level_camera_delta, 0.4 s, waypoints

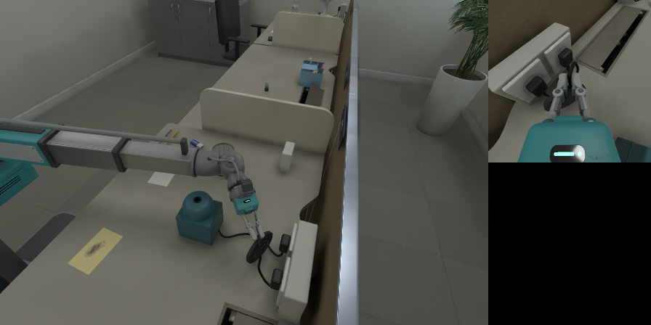R 48 566 367, 34 36 -87, -93 3 -35, 5. Camera 697, 2 67 75, 100 -3 0

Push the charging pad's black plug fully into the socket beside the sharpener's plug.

R501500489501500501495
